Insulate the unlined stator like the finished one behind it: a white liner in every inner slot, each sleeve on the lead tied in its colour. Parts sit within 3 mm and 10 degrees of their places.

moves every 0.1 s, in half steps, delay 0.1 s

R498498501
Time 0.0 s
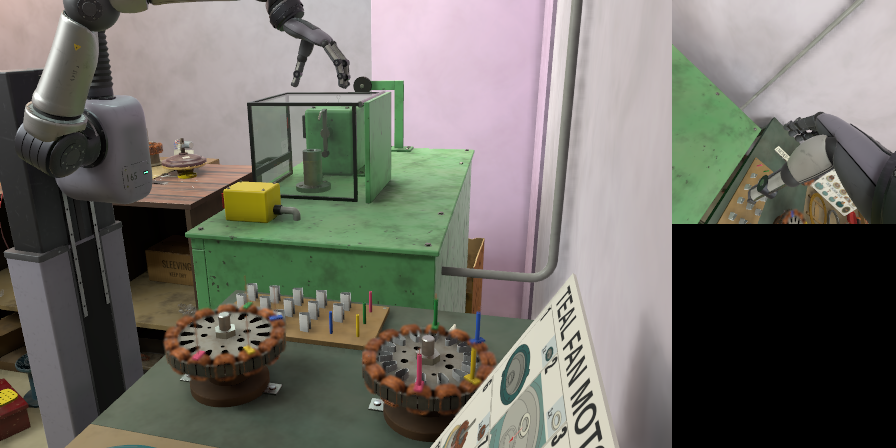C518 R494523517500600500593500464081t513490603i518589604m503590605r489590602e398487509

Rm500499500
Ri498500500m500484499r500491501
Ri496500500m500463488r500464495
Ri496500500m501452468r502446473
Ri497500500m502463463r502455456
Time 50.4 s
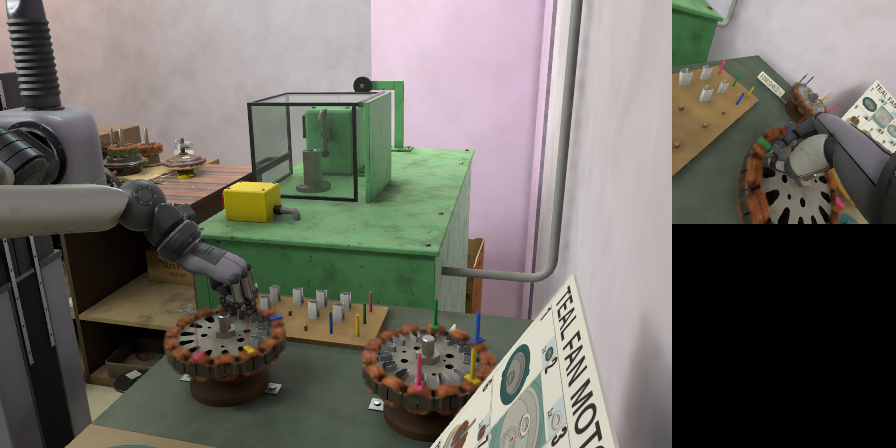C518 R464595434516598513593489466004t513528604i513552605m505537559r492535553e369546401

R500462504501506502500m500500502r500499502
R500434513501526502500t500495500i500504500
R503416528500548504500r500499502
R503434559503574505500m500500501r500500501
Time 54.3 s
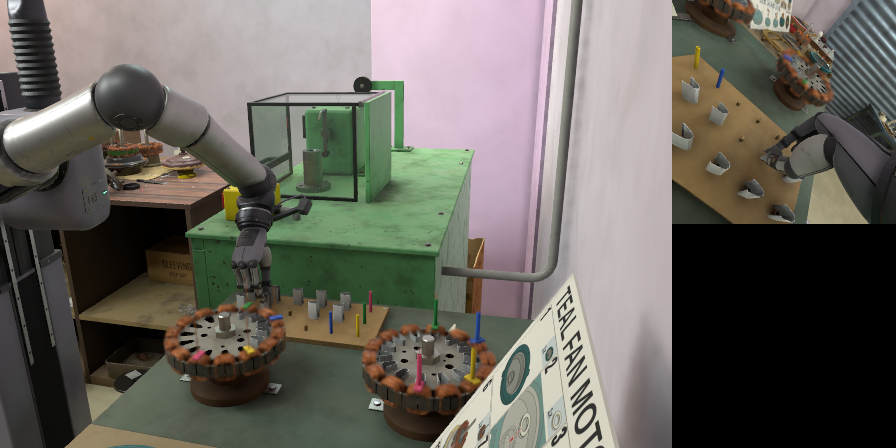C518 R467605472517598496473501404002t512528605i513547605m505537560r492534553e428520449

R494400476527424491500
R491396460532400492500
R490406442533384494500
R489422427528376497500
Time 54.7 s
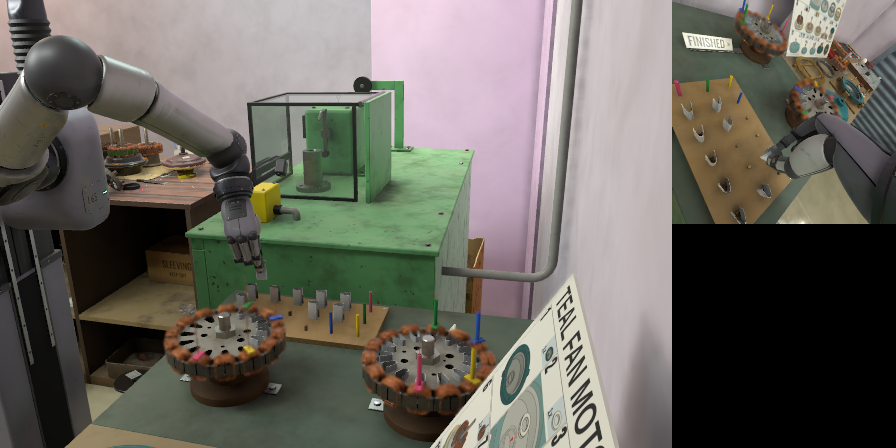C518 R467588466516596523525518405002t512528605i513547605m505537560r492534553e409511427

R488442416520374494500
R488460407510376493500
R486476404503380485500
R485488402497386477500
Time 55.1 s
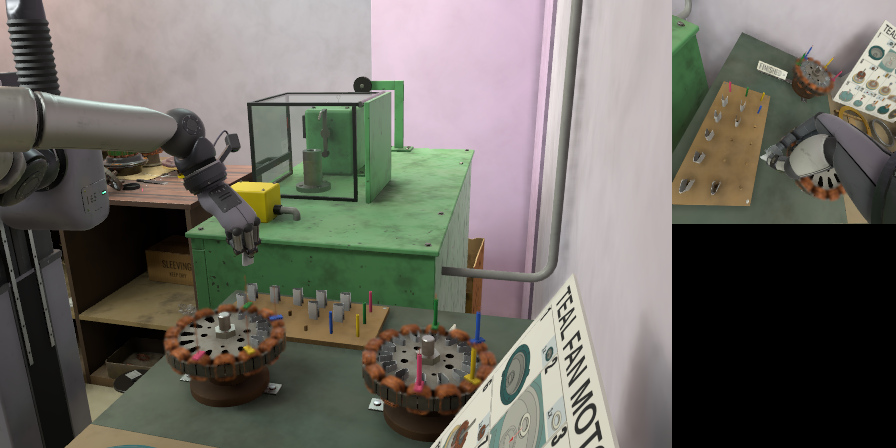C518 R464580451497593537582524448002t512528605i513547605m505537560r492534553e383526406

R484500403498398470500
R483516410500412469500
R486532429501430472500
R488546455502446477500
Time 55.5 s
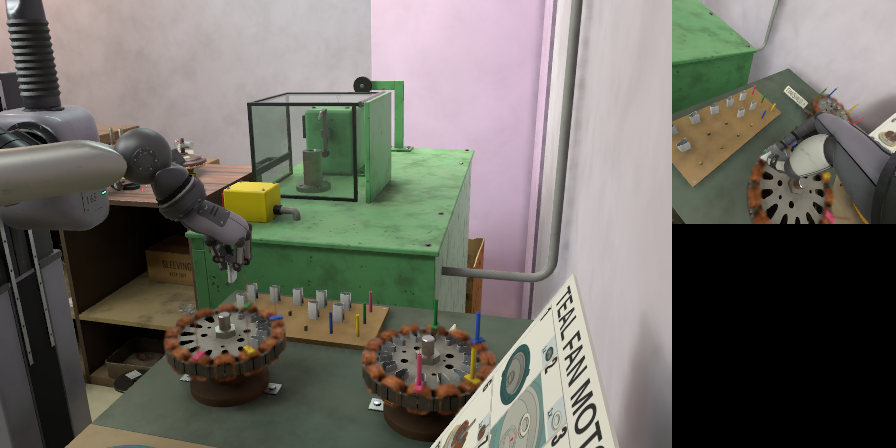C518 R461581437493594534599509494002t512528605i513547605m505537560r492534553e371541401

R491548478501466484500
R493542495500480491500e487522500
R496528505e493510499
R497514508499496498500e497504499
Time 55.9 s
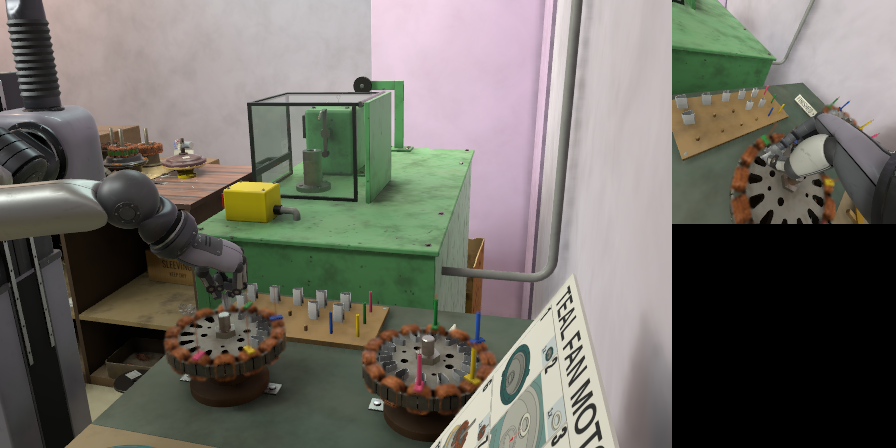C518 R460589433495594534599500514002t512528605i513547605m505537560r492534553e366549401

R499506507e497502499
Re497500499
Re497500499
Re497500499
Re497500499
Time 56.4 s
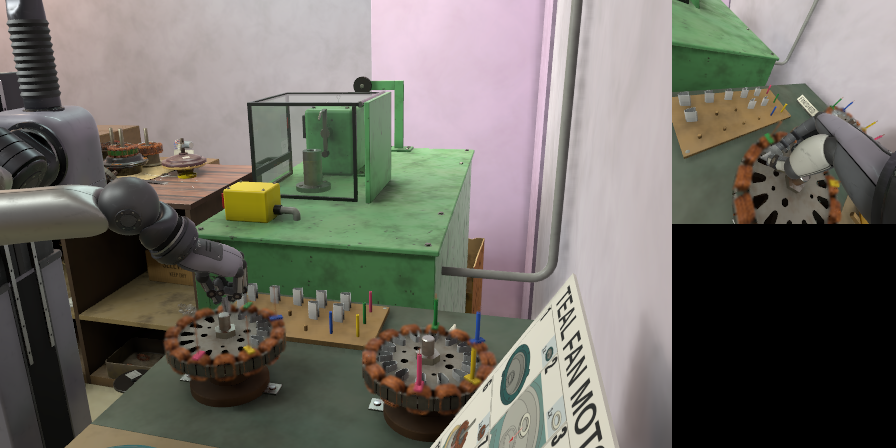C518 R460590433495594534599500515002t512528605i513547605m505537560r492534553e366549401

Re497500499
Re497500499
Re497502499
Re497502499
Re497500499
Re497502499
R499500503e497502499
R499502503500502504500
R500508500503508514500
R500510500505510518500
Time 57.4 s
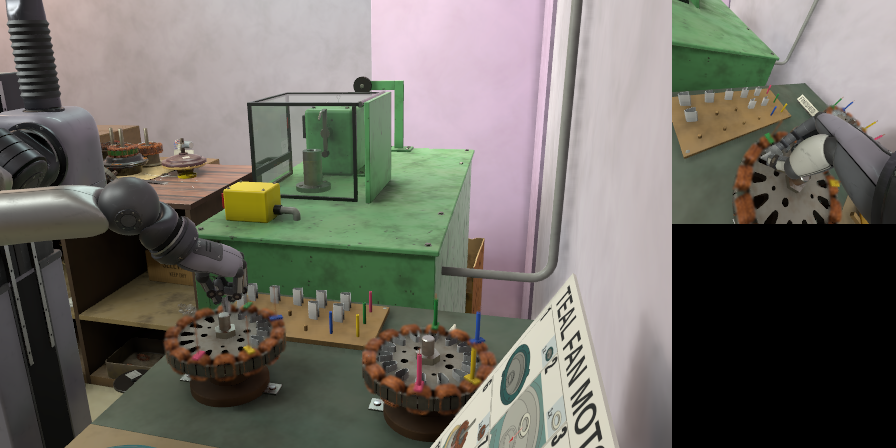C518 R460590433495594534599500515002t512528605i513547605m505537560r492534553e366549401

R500512500505508513500
R500508500
R501506497
R502502499496500500500
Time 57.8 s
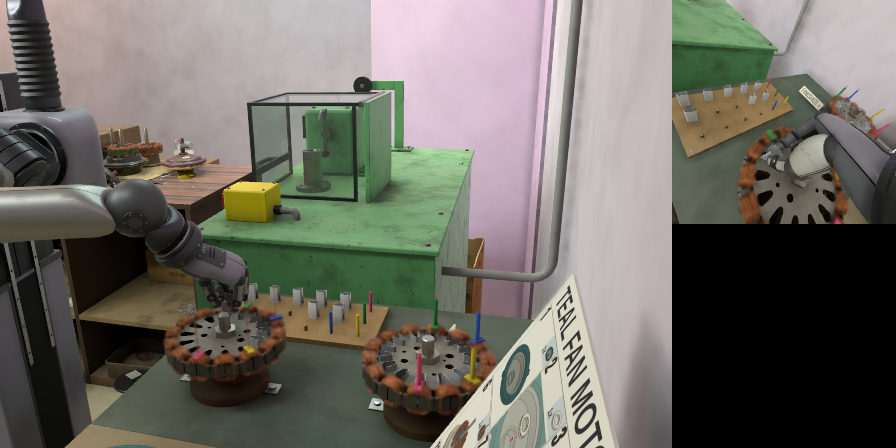C518 R459592433489592537599508510002t512528605i513547605m505537560r492534553e368547401

R500500504486500498500
R500500509478500496500
R499498512472500494500
R498500510475500495500
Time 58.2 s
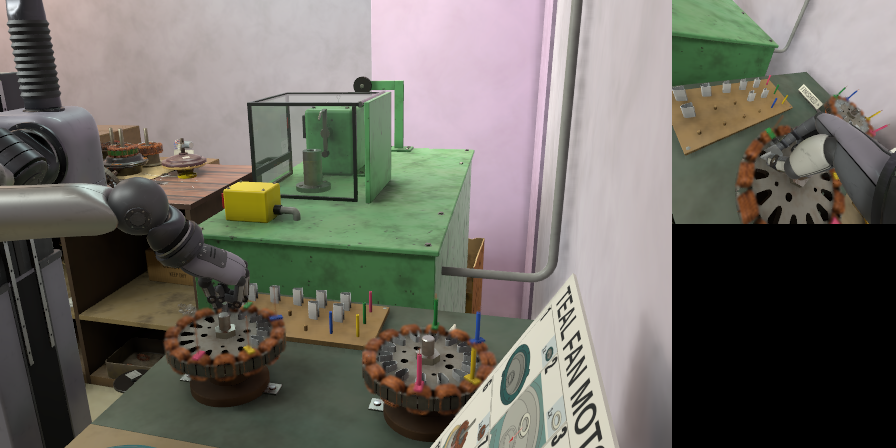C518 R460592433490595531599508510002t512528605i513547605m505537560r492534553e368547401

R498500510480500497500
R499500507487500497500
R500500504493500499500
hold
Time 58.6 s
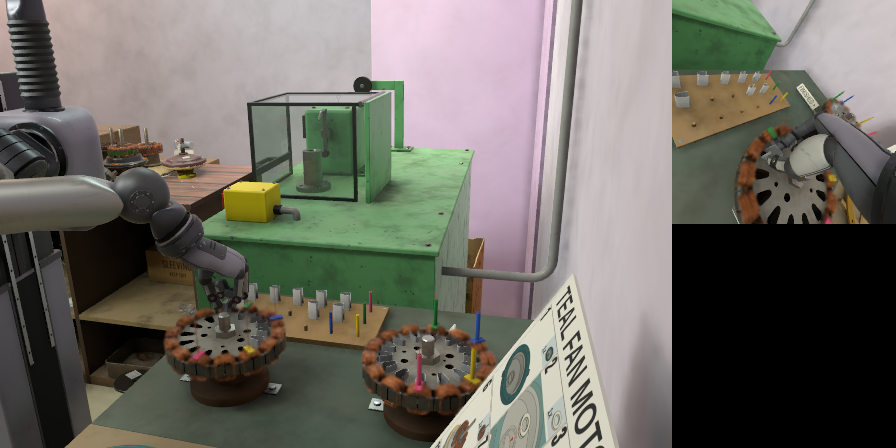C518 R459593434492598519599506509002t512528605i513547605m505537560r492534553e369546401

R499498503
hold
hold
R499502503
R499506503
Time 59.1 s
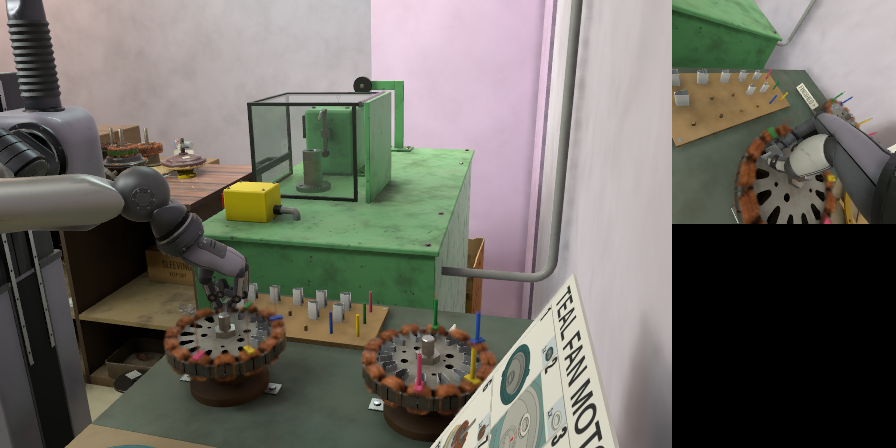C518 R459593434492598517599506509002t512528605i513547605m505537560r492534553e369546401

R499512503
R501512502
R501510502
hold
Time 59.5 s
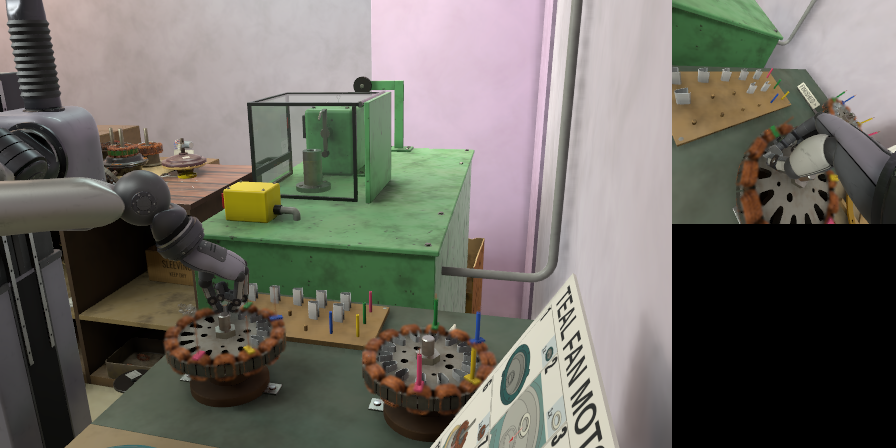C518 R459594434492598517599506509002t512528605i513547605m505537560r492534553e369546401

hold
hold
R499500503t501503499i500498500m500500499r500500499
R499502503t500501500i500499500
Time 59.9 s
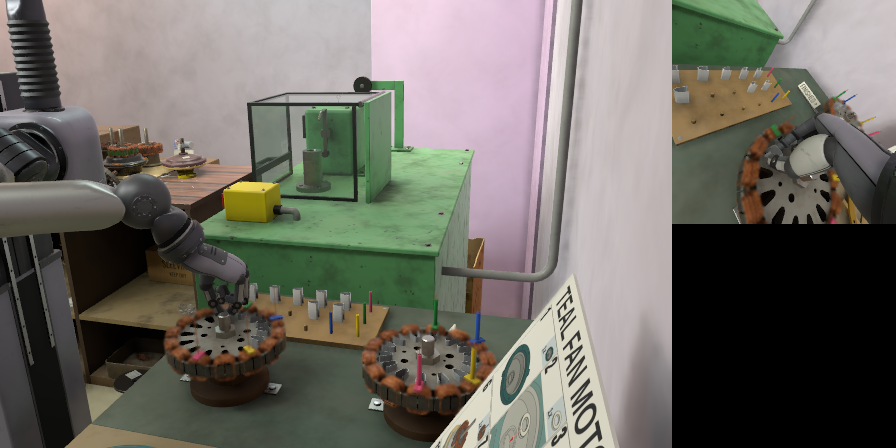C518 R459595434492598517599506509002t512528605i513547605m505537560r492534553e369546401

Rt500499500i500501500m500500501r500500501
Rt500497500i500502499m500500501r500500501
R501500502t500496500i500503500
R501496502500502500500t500495500i499505500
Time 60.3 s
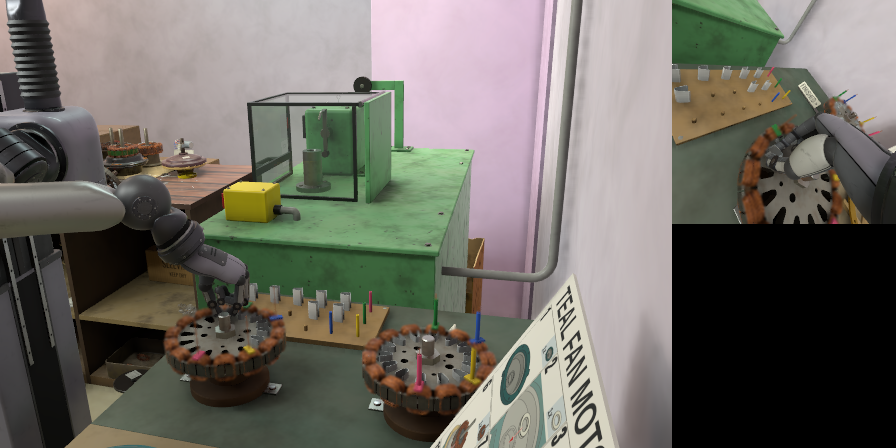C518 R459595434492598517599506509004t512526605i513548605m505537560r492534554e369546401

R501480502500504500500t500494500i499509500m500500501r500500501
R501458502500510500500
R504430507499532498500i499508500
R510412515499560498500i500503500m500499501r500500501
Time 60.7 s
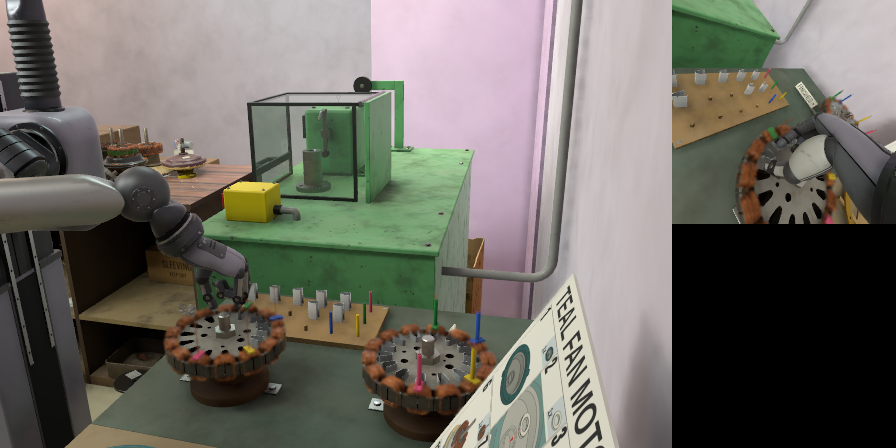C518 R460590434493598518600506502014t512520605i513557605m505537561r492534554e369546401

R525418532499588498500
R541436549499606498500
R553472563498616496500
R558504569495622496500
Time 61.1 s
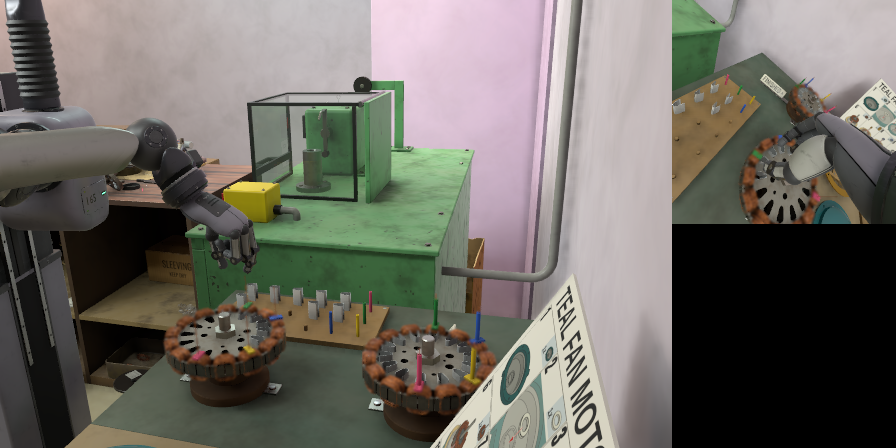C518 R466578441504598517585506448015t512520604i513558605m505536562r492534555e380530404

R561532570495626496500
R561546570495628496500e681436629
R561556570495624496500
R560560573495620496500
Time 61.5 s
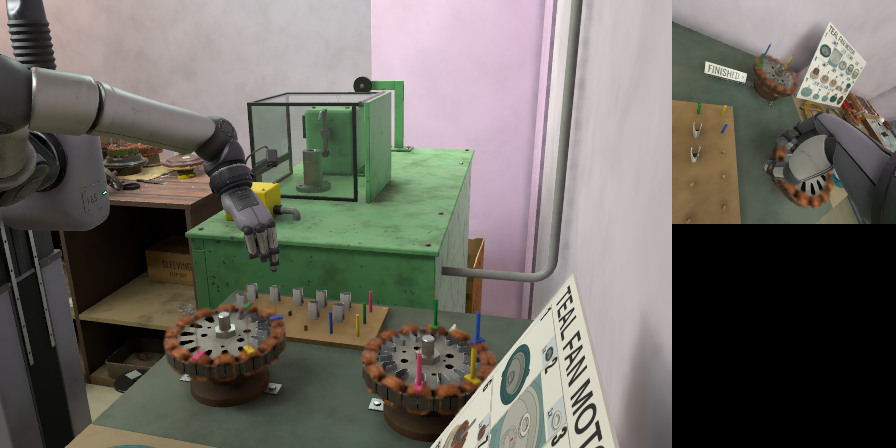C518 R475584450514599509536503407015t512520604i513558605m505536562r492534555e402516419

R557564572495602498500
R554566569496582497500
R543566557497552499500
R532564540499528498500
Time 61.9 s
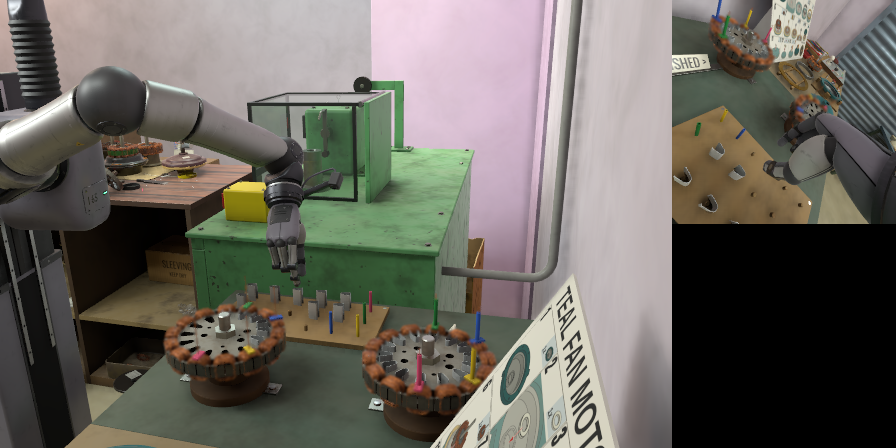C518 R486597463516599496476500403015t512520604i513558605m505536562r492534555e429524446

R516552523
R507536510
R502520504
R499512503
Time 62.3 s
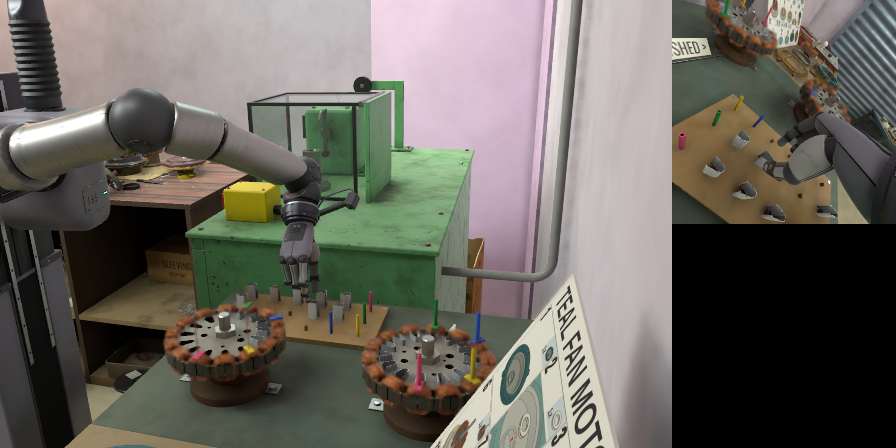C518 R488604465516599495471500404015t512520604i513558605m505536562r492534555e433529451

hold
hold
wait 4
R498508501t500503500i500499500
R498518501t500506500i500496500
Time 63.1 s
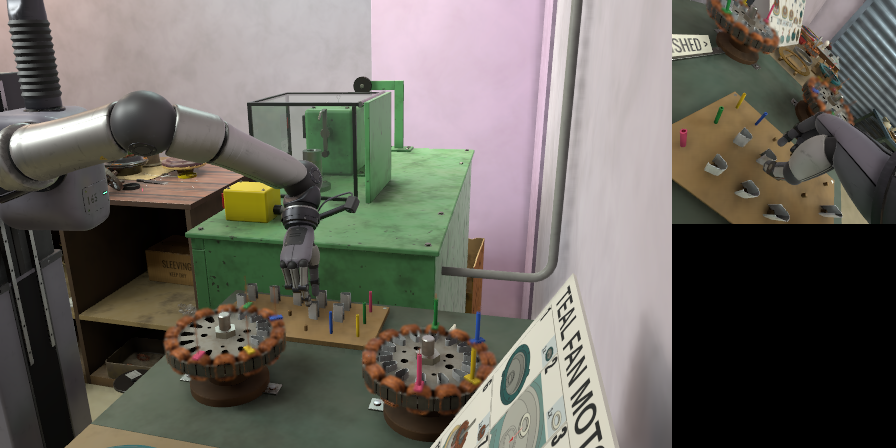C518 R488605466517598495471500404015t512520604i513558605m505536562r492534555e433530451

R498522501
R501516502t500505500i500496500
R499508503t500504500i500496500
Rt500504500i500496500
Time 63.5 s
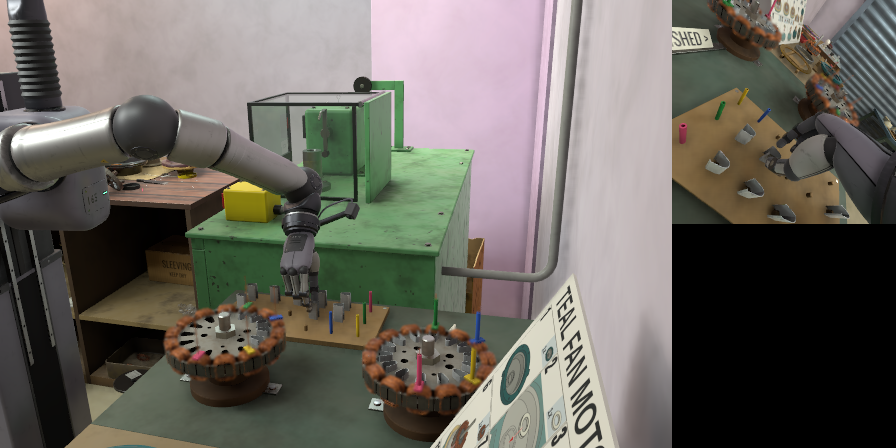C518 R488608465517598495471500404008t512526605i513555605m505536562r492534555e434532451

R498500501t500504500i500496500
Rt500505500i500496500
Rt500505500i500496500
R498494501t500500499i500495500
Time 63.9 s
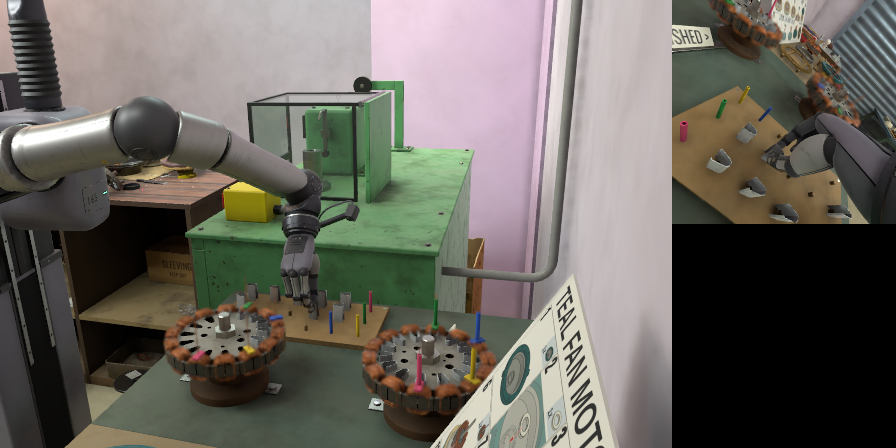C518 R488609466517598495471500404001t513530605i513551605m505536562r492534555e434532451

R498478501t500503499i500497499
R497458499500502500500m500500498r500500499
R491428491500514500500t501506499i501497499r500500498
R482406482499534498500m500500498
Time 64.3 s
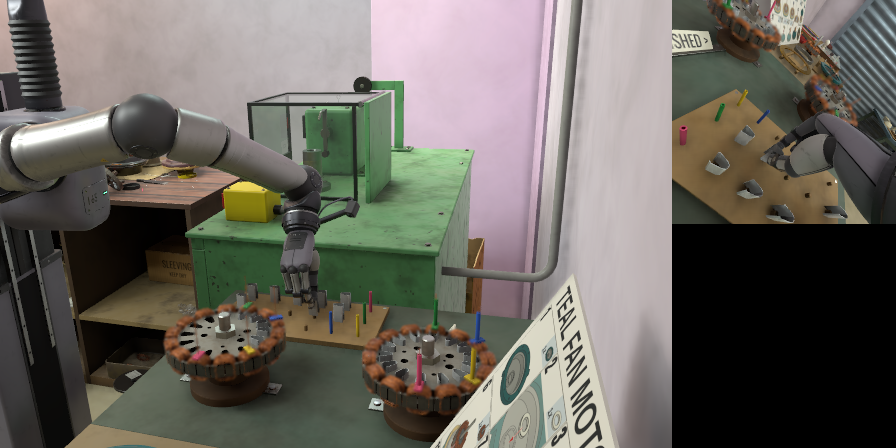C518 R488606465517598495471500404000t512530605i513549605m505536562r492534555e433531451

R473402469498570496500
R466412461496602497500e492466515
R462430457496624497500e496466531
R465440457494632496500e499480525
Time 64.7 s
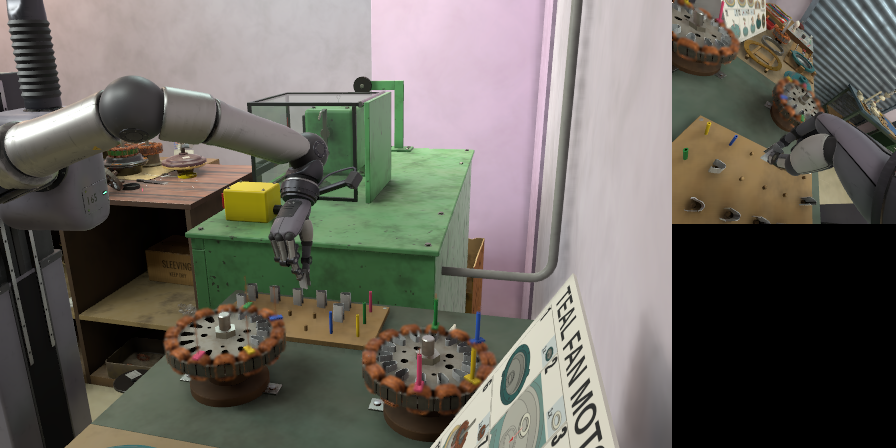C518 R484589459514598487434500425000t513531605i514550606m505536560r492534553e431523451

R465448458494636496500e501500502
R465454457493636499500
R465462455494636501500
R465464455494636501500
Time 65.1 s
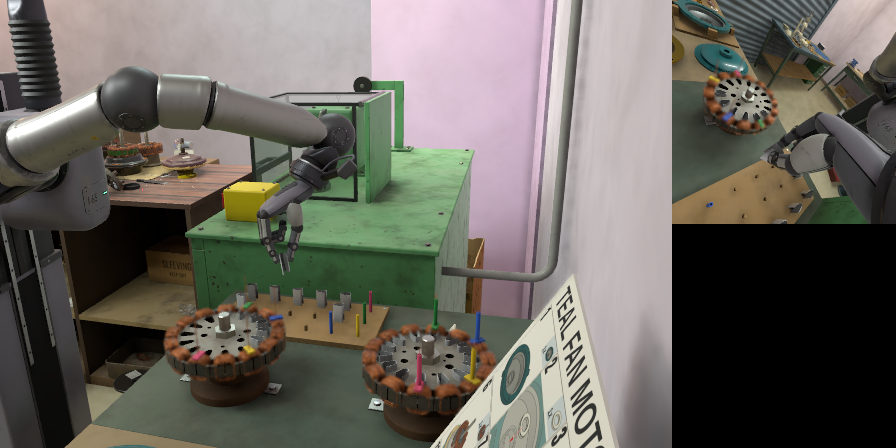C518 R478582452504597478401500486000t513531605i514550606m505536560r492534553e430523451

R465466453495638503500
R464466451496638505500
R461470450496638506500e437498395
R460474449496638506500e413500379
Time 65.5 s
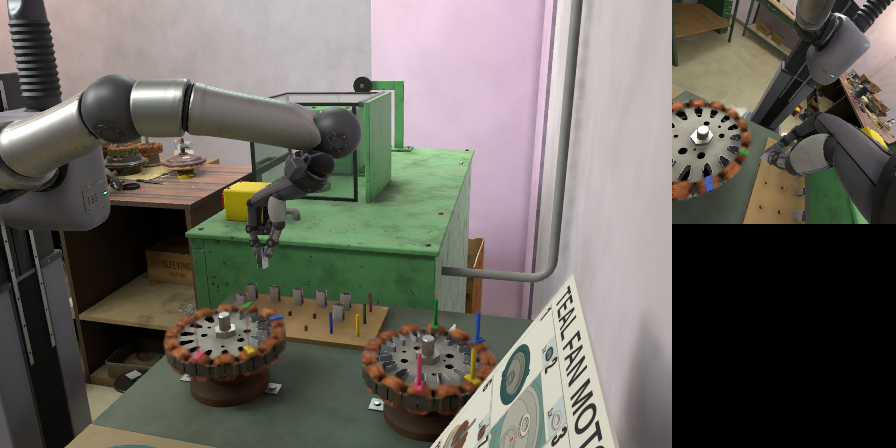C518 R471575443482597481429500570000t513531605i514550606m505536560r492534553e424524436

R456482449497638508500e385510368
R451492449499638507500e362520368
R449514454499634507500e346534381
R451534462501630506500
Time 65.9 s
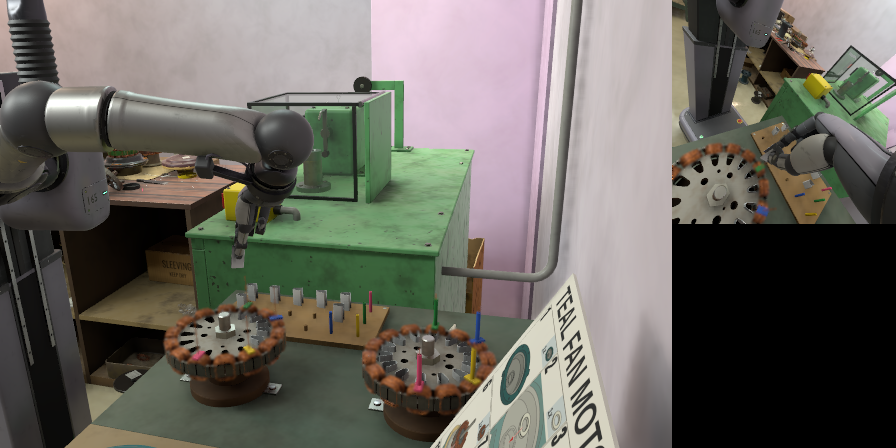C518 R463573434470595500502500600000t513531605i514550606m505536560r492534553e402526414

R460550475503618505500
R469558489505604504500
R480558501504582503500
R486556507504564503500
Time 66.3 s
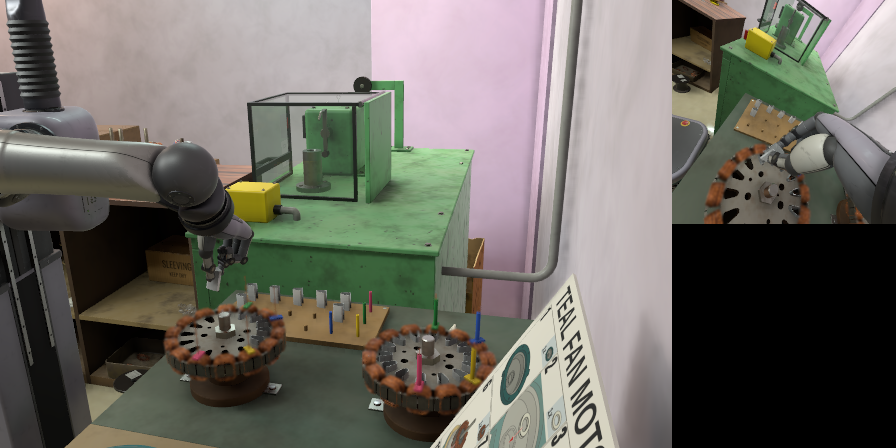C518 R457580430474595519560500580000t513531605i514550606m505536560r492534553e384533404

R493544508503542501500
R495532507501524502500
R497518504500510500500
R499510503
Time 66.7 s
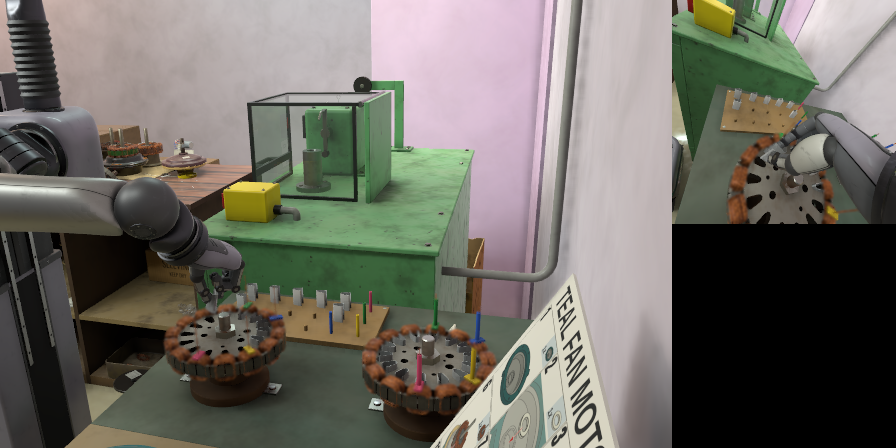C518 R456589431480594528582500558000t513531605i514550606m505536560r492534553e373541401

hold
hold
hold
hold
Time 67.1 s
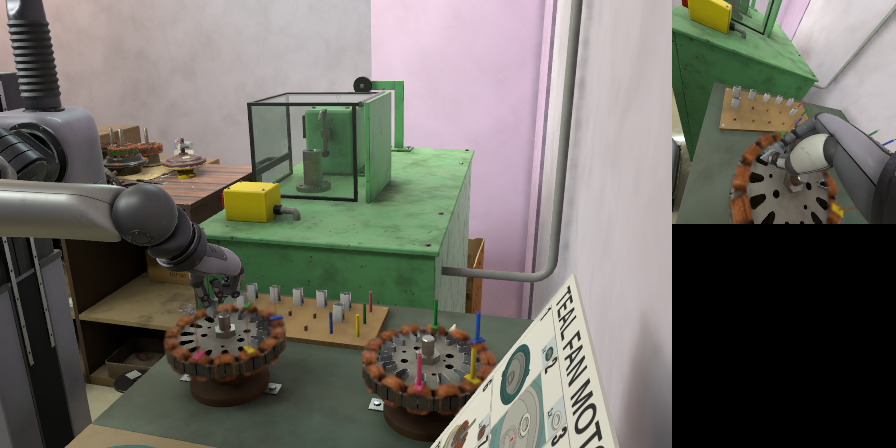C518 R456590431481594528582500557000t513531605i514550606m505536560r492534553e373542401

hold
R493502499505510493500
R487504496509518486500
R487506497509518486500
R491504500508510494500
R499506503504504500500
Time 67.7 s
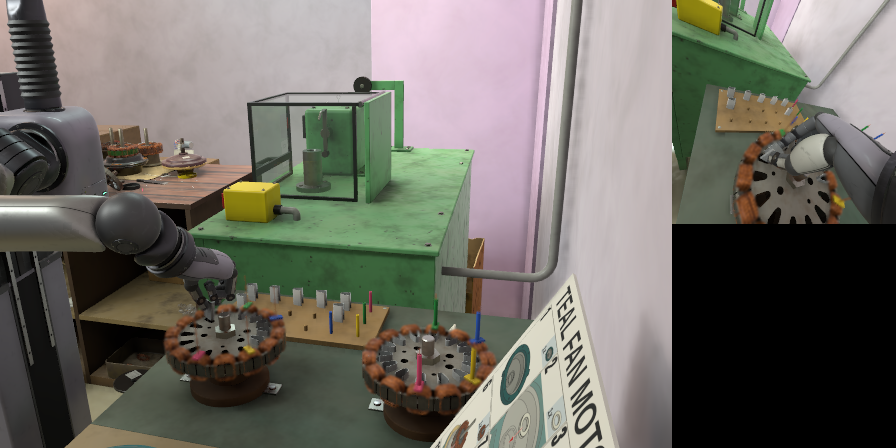C518 R454591431488594533586493551000t513531605i514550606m505536560r492534553e367548401

R503506501504502503500
R504506498
hold
R499502503493498495500
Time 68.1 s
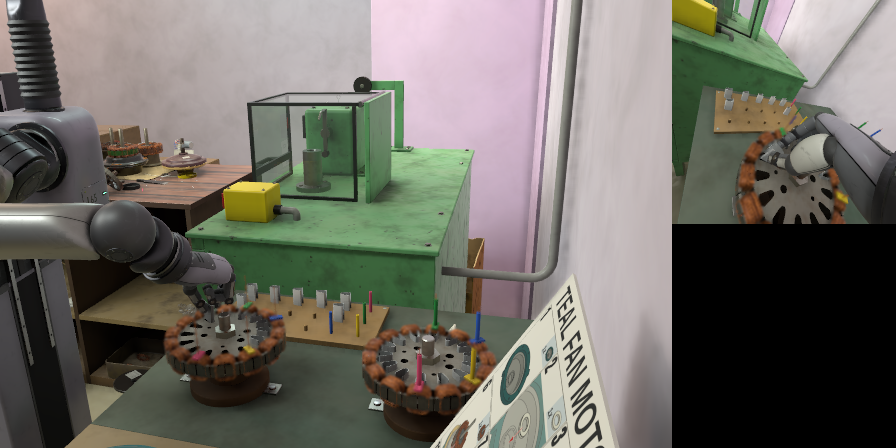C518 R454592431489593535587492549000t513531605i514550606m505536560r492534553e367549401

R496500506486498489500
R494500510479500486500
R494500510477500485500
R494498510479500486500
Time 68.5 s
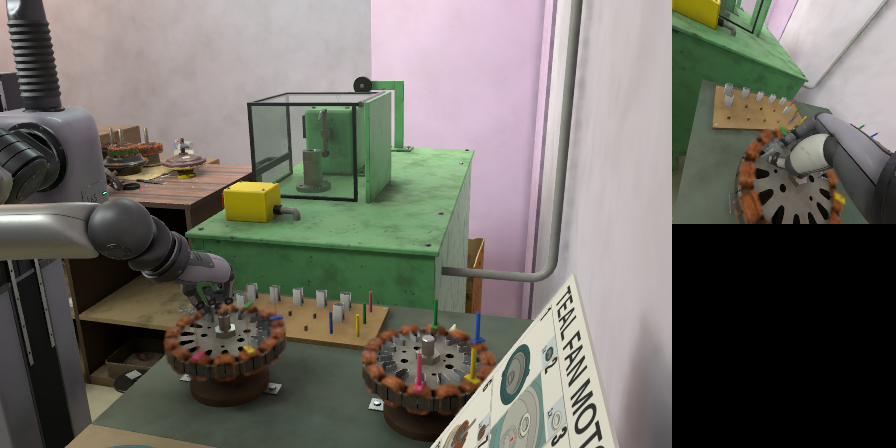C518 R454592431494596528586491550000t513531605i514550606m505536560r492534553e364553401

R496498509486500489500
R498498505492500493500
hold
hold
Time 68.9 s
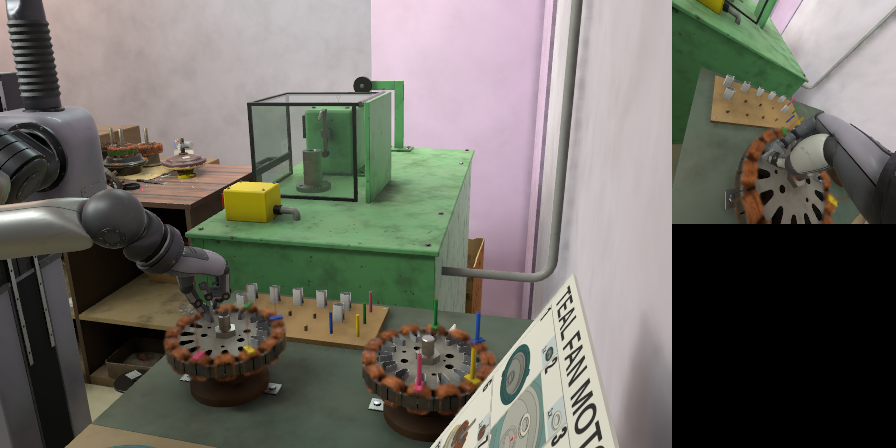C518 R453592432500598520586490551000t513531605i514550606m505536560r492534553e362555401

hold
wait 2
R499500503
hold
R501502502
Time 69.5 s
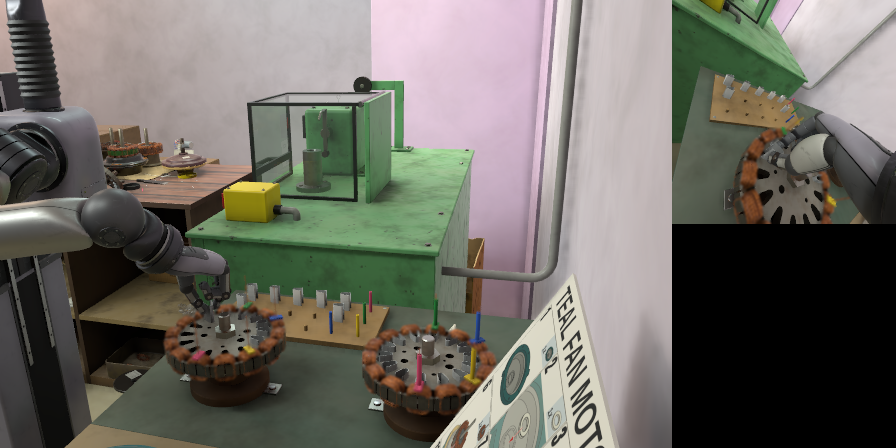C518 R453592432500598519585490551000t513531605i514550606m505536560r492534553e362555401

R501500502
hold
hold
R499502503
R499506503
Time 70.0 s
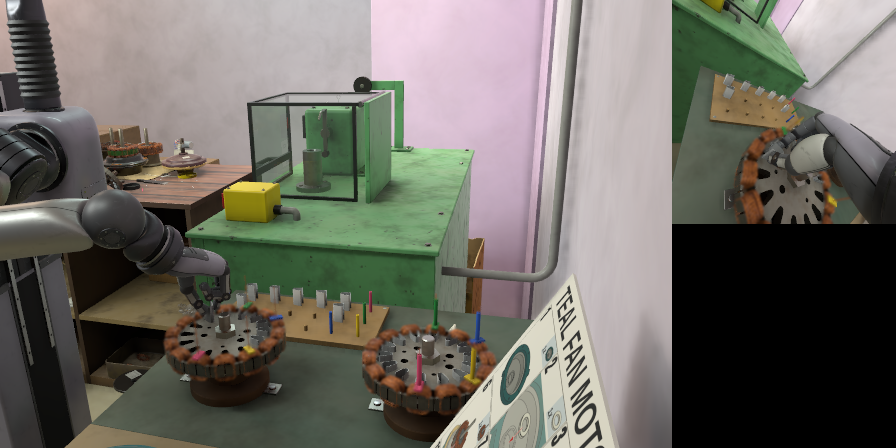C518 R454593432500598519585490551000t513531605i514550606m505536560r492534553e362555401

R499510503
R499512503
R501512502
hold
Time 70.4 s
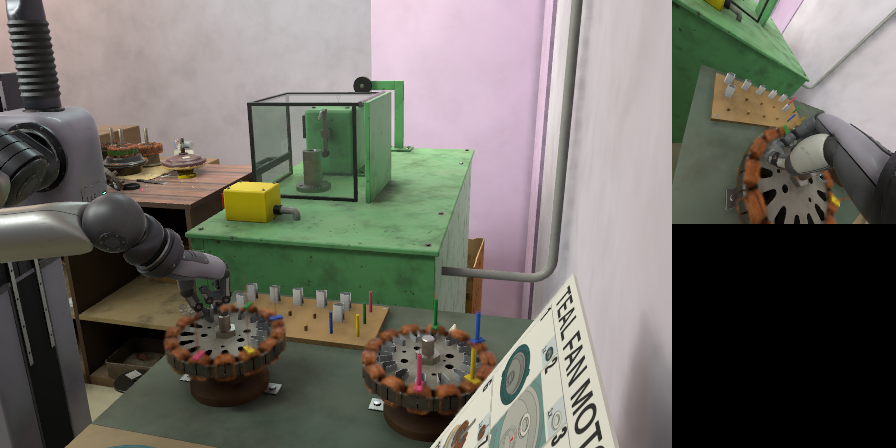C518 R453595432500598519586490551000t513531605i514550606m505536560r492534553e361555402

hold
hold
Rt501503499i500496499m500500499r500500499
R498500501t500501500i500498500
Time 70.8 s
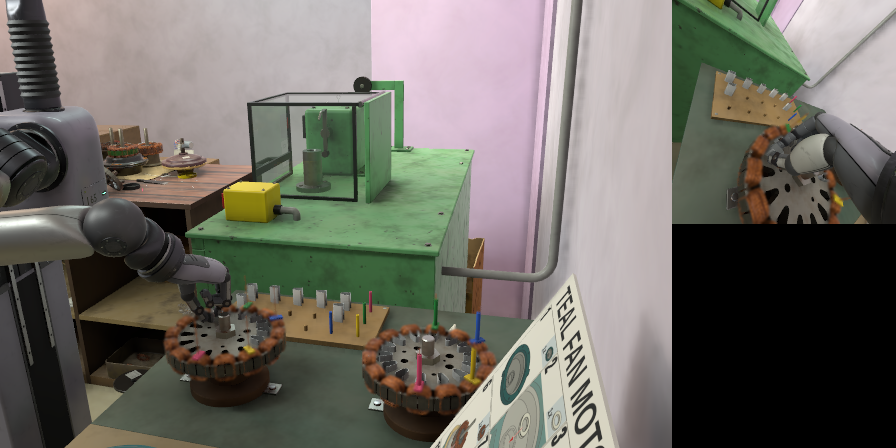C518 R454595432500598519586490551000t513531605i514550606m505536560r492534553e362555401

Rt500499500i500501500m500500501r500500501
Rt500498500i500502500m500500501r500500501
R501500502t500497500i500503500
R501498502t500495500i500504500
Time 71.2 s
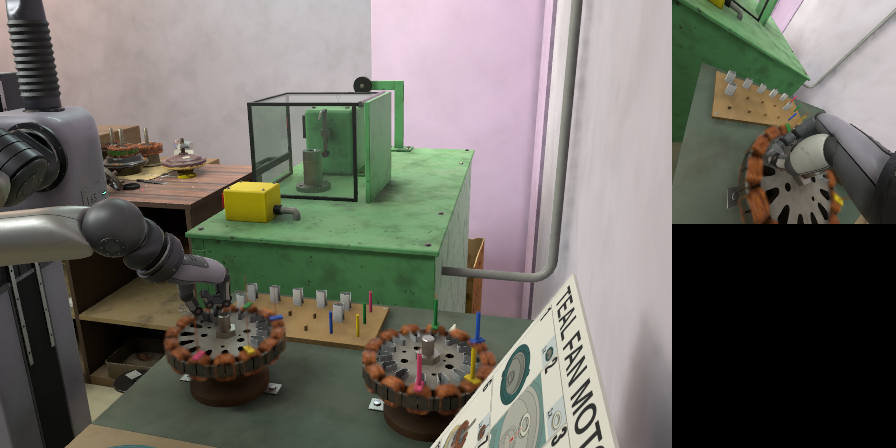C518 R453595432500598519585490551002t513530605i513552606m505536560r492534553e361556402

R501482502500496500500t500489500i500508500
R500464504498484501500t500488499i499506499m500500501r500500501
R502450517498452501500t500492499r500500502
R504448534497418504500t500498500m500500502
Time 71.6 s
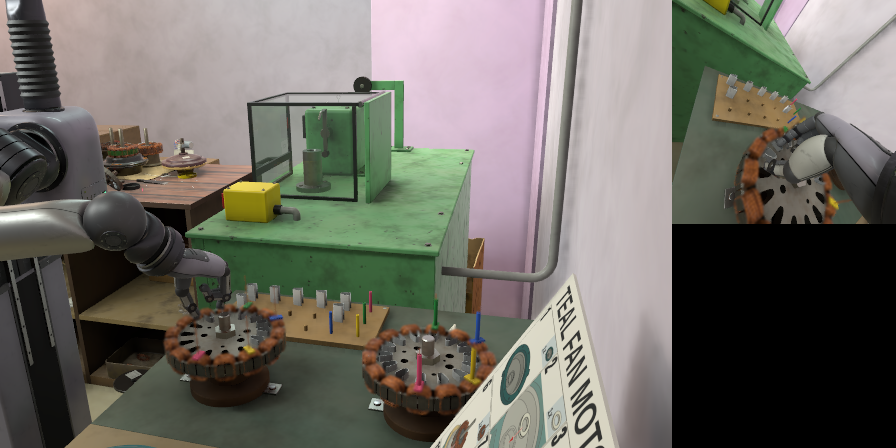C518 R453591432498598519580491559016t513519604i513558605m505536561r492534554e364552401

R508464550497388504500
R510482562497370504500
R511500569498360501500t500501500
R509508570500356500500
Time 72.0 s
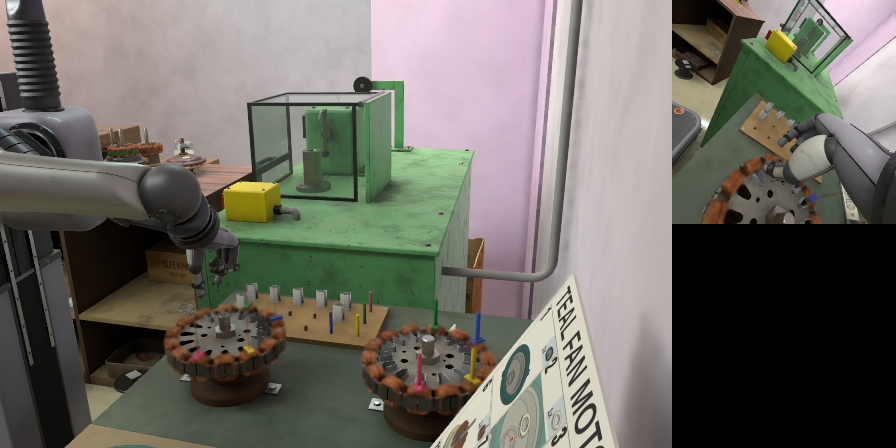C518 R454587441484598509522494597016t513520605i513559605m505536562r492534555e387531406

R507514566500356500500
R503516563499356498500
R503516562499356498500
R501516558499356498500
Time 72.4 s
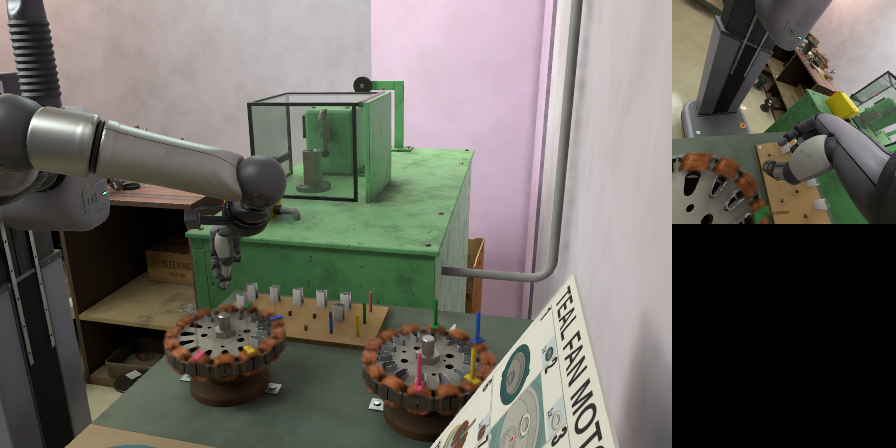C518 R455589450483598496450495586015t513520604i513559605m505536562r492534555e406527416

R500516556498356496500
R499516555498356496500
R500516556498356496500
R500516556500356496500e537474571
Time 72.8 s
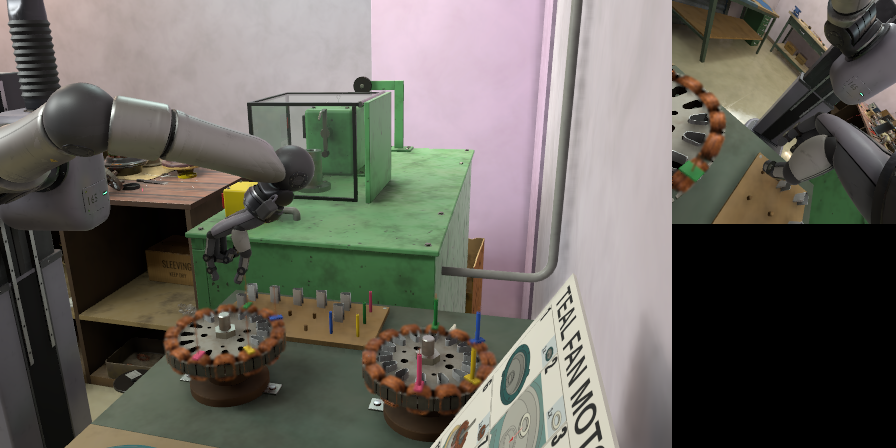C518 R456592459494599484402497519015t513520604i513559605m505536562r492534555e421526430

R500518556500358496500e525468566
R500520556501362497500
R498526553501374497500
R500530547502388499500
